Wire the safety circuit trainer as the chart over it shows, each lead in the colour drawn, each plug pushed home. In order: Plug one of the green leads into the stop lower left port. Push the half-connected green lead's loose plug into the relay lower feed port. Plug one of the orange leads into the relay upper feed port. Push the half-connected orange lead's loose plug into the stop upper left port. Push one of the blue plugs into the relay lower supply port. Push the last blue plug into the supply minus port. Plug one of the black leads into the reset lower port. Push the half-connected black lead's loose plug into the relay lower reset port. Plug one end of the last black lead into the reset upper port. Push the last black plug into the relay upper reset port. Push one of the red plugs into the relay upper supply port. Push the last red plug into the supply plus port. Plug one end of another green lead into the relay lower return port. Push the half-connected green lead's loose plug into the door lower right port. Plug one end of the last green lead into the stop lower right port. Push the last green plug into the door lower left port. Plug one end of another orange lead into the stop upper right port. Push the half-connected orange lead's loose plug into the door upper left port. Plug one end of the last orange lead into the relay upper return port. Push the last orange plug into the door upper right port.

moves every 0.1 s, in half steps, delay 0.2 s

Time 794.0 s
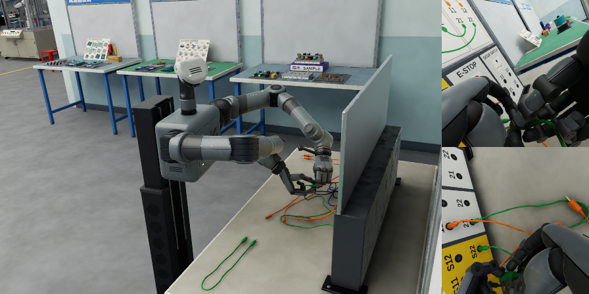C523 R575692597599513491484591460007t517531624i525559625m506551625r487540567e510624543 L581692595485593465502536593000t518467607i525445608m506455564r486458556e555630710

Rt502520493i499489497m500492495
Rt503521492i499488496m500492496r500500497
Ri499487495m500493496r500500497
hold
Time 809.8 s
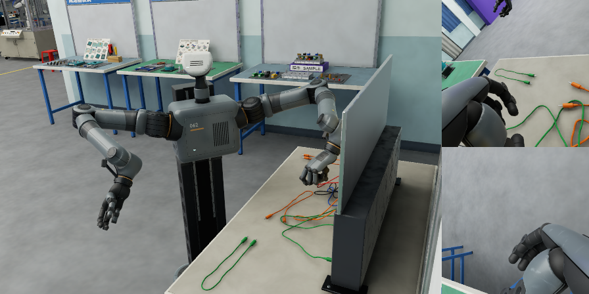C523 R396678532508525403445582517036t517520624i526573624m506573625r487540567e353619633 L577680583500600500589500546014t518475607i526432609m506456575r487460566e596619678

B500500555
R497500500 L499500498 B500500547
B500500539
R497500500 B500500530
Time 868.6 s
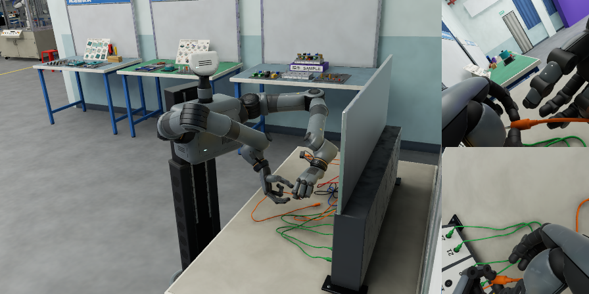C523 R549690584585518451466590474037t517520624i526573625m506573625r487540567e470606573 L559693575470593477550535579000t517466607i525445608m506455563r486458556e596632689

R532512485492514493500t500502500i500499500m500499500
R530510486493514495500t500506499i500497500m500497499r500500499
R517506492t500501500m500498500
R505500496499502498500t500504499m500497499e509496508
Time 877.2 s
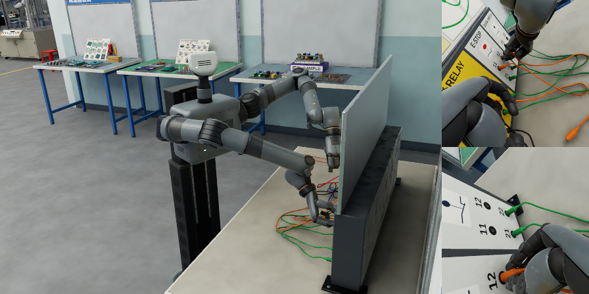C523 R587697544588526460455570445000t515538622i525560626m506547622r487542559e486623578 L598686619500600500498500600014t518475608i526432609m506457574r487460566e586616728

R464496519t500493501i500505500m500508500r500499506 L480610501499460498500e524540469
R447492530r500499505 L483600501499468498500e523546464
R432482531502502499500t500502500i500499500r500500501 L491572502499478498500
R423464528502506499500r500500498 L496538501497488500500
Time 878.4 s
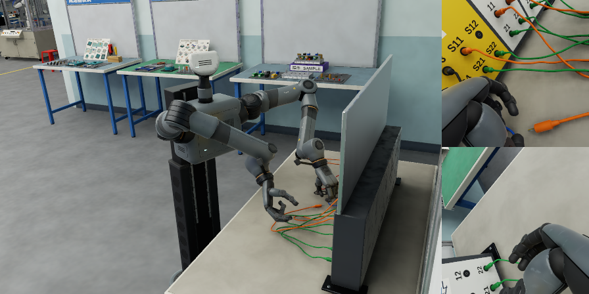C523 R542686546580524445449576459036t517521624i526573625m506573624r487540567e456601569 L594719618500600500455500589014t518475608i526432609m506457574r487460566e592629721

R382478471506526495500e397486503
R384478470506526495500e392492509
R398480474503522495500e402498514
R421484481502518496500
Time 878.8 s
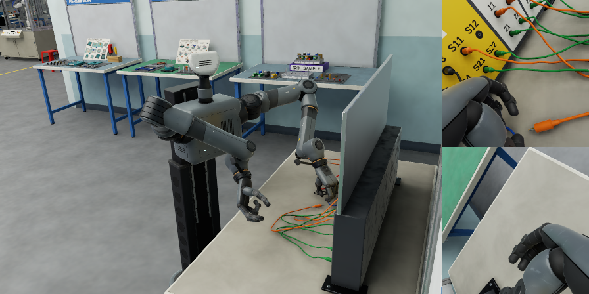C523 R517681541569524432446579473036t517521624i526573625m506573624r487540567e436597569 L594718618500600499455500589014t518475608i526432609m506457574r487460566e592629721

R453490489503512498500
R481496495
hold
hold
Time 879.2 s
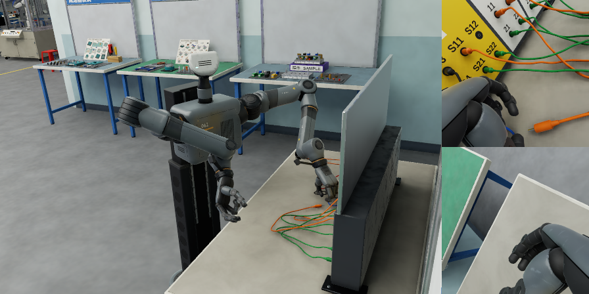C523 R501678537562524425446582481036t517521624i526573625m506573624r487540567e418597572 L594718618500600499455500589014t518475608i526432609m506457574r487460566e592629721

L497504500
L483522495
L471542490502498499500
L477548493
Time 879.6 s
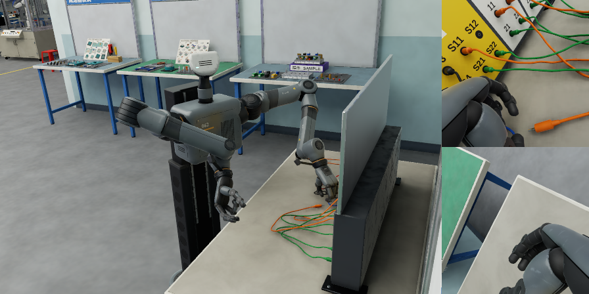C523 R500678537561524424445582482036t517521624i526573625m506573624r487540567e418597572 L594719618500600500455500589014t518475608i526432609m506457574r487460566e592629721

L490540497
L497522500
hold
L498506501
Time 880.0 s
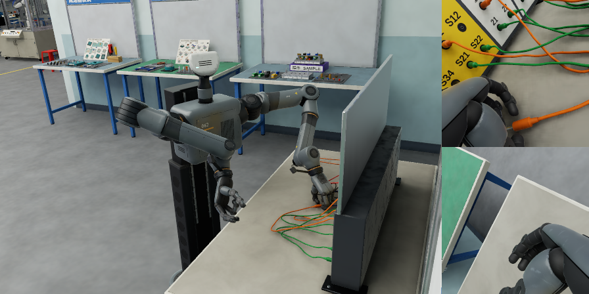C523 R500678536561524424445582482036t517521624i526573625m506573624r487540567e418597572 L590727617500600500454500589014t518475608i526432609m506457574r487460566e594635716

Lt500501500
Lt500499500i500502500
Lt500496500i500504500
hold
Li500504501
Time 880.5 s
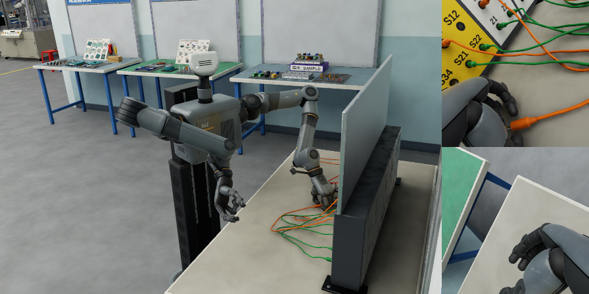C523 R500678537561524424445582482036t517521624i526573625m506573624r487540567e418597572 L590728617501600500454500589012t517474607i526434608m506457574r487460566e594636716

Lt500498501i500504501
Li500504501
Lt500498500i500504500
Lt500497500i500505500
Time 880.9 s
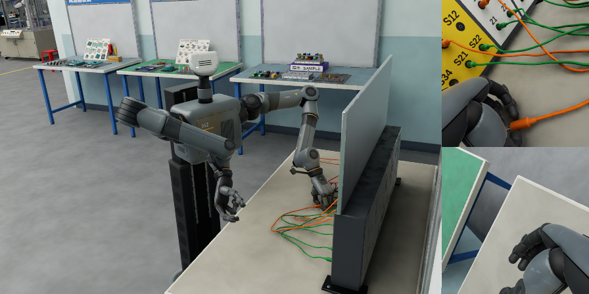C523 R500678537561524424445582482036t517521624i526573625m506573624r487540567e418597572 L589728617501600500454500589006t517471607i525438608m506457574r487460566e594636716

hold
Lt500502501i500500501
Lt500498499i500502499r500500499
Lt501495498i500505497m500500497r500500497
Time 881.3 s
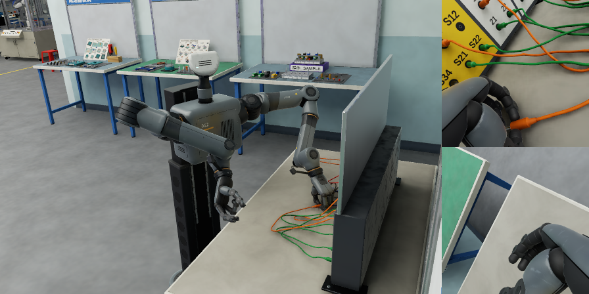C523 R500678537561524424445582482036t517521624i526573625m506573624r487540567e418597572 L589728617501600500454500589002t517469607i525443609m506457574r487460566e594636716

R502502503 L500504503t501492497i499507496
R511502514500498500500 L500494503m500500497r500500497
R524504530502494499500 L500480500t501492498i499507497m500500497r500500497
R539508549502490496500 L495460491500506500500m500500497
R550512563502488493500e555492492 L487442480500516500500t502491497i500508497m500500497r500500497
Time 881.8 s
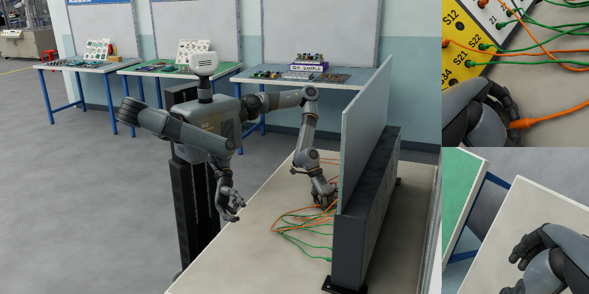C523 R500678538561524425446582482036t517521624i526573625m506573624r487540567e419597572 L589728617500600500454500589000t517467606i525444607m506457572r487459563e594635716

R553512570503488495500e563490493 L473430463500528500500m500500497
R556512573505486493500e566494496 L462424446500538500500m500500497r500499497
R556512573505486493500e567498498 L453424435498546501500
R554512572505486493500e568502499 L451426432498550501500i499509495m500500497r500499498
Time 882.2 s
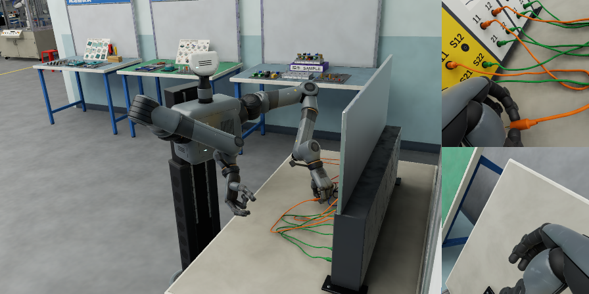C523 R511680550568523430450584479036t517521624i526573625m506573624r487540567e430596570 L586717613501600500464500593000t517467607i525444609m506457568r487459560e593630716

R556512570503486495500e568504502 L448434429494552502500
R556512570503484495500e569506506 L444440427491554505500
R556512573505484493500e567510508 L444454427486556508500m500499499r500499499
R554512572504486492500e569512509 L449466426480556513500e501492438
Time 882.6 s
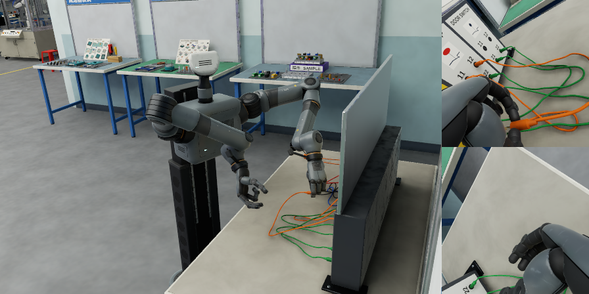C523 R521682564574522437455587478036t517521624i526573625m506573624r487540567e445596570 L577703600500600499495501600000t517467607i525445609m506457565r487458558e594623707

R555514569502486493500e567516513 L452480431473552521500e510542451
R556514560503488495500e562520514 L458490441473546527500e511584463
R558516538503490495500e550520511 L470498460476534524500
R554520513 L480500475482524519500
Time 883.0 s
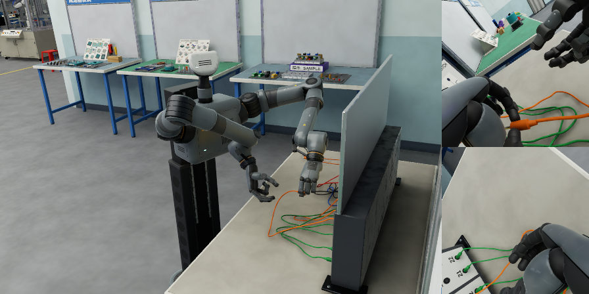C523 R535685581582519446463589475036t517521624i526573625m506573624r487540567e460599572 L564693582487598486538518591000t516467607i525445609m506456563r486457557e595623694

R541520493500496500500 L488500489490512510500
R528516488 L493500495
R514508492
R503502498
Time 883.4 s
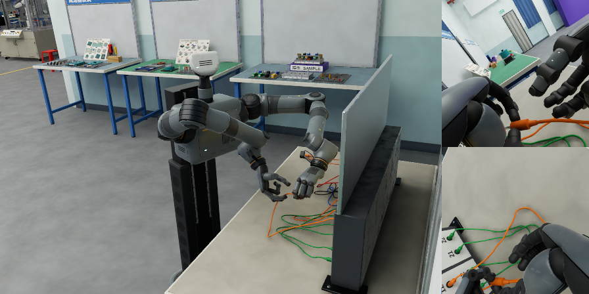C523 R547689585585518450466590474036t517521624i526573625m506573624r487540567e469603574 L559693576471593477550535579000t516467607i525445609m506456563r486457557e596637690

hold
hold
R512504493499506498500t500504500i500497500m500497500
R526508487496512495500t500506500i500495500m500495500
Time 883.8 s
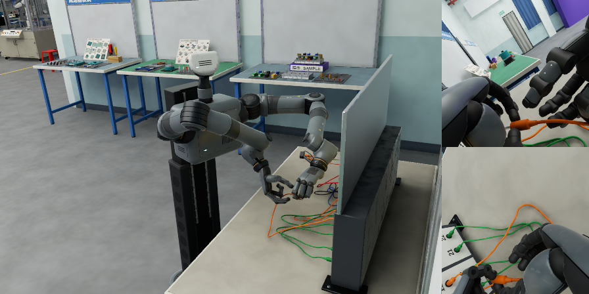C523 R549690584585518451466590474036t517521624i526573625m506573624r487540567e470604574 L559693575471593477550535579000t516467607i525445609m506456563r486457557e596637690

R533512484496514495500
R532512485496514495500t500504500i500495500m500496500
R518506491t500504499i500498500m500499500r500500499
Rt500501500i500498500m500498500
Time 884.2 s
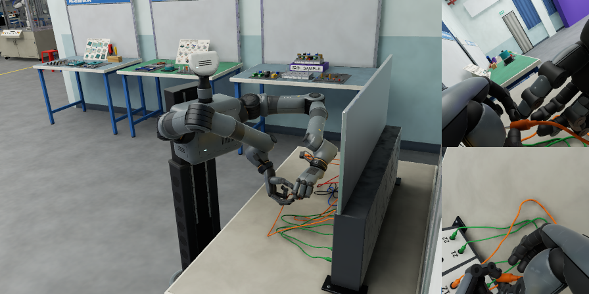C523 R553691581582515445466591474027t517526624i526569625m506569624r487540567e475607575 L559693575471593477550535579000t516467607i525445609m506456563r486457557e596637690

hold
hold
Rt500501500i500499500m500499500
Rt500505500i500495500m500495500
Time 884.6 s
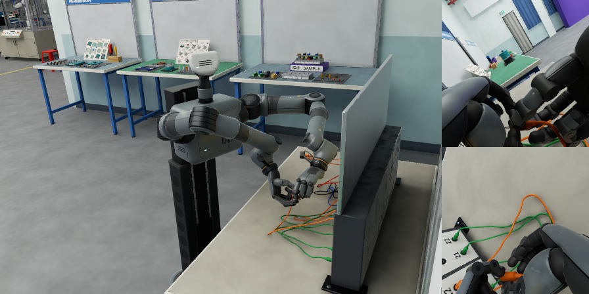C523 R555692580580513442466591475022t517528624i525567625m506566624r487540566e477609576 L559693575471593477550535579000t516467607i525445609m506456563r486457557e596637690

hold
Rt500505500i500495500m500495500
Rt500505500i500495500m500495500
Rt500505500i500495500m500495500
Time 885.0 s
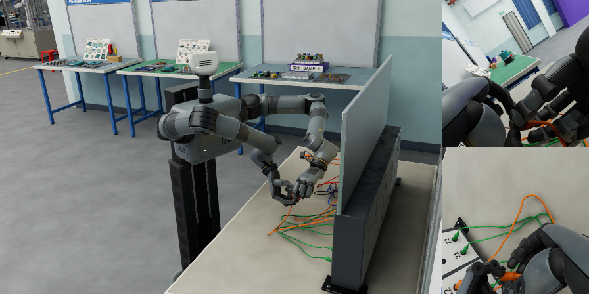C523 R555692580580513442466591475015t517531624i525563625m506562625r487540566e477609576 L559693575471593477550535579000t516467607i525445609m506456563r486457557e596637690

Rt500500499i500495500m500495500
Rt500499499i500499500m500495500
Rm500495500
Rm500495500
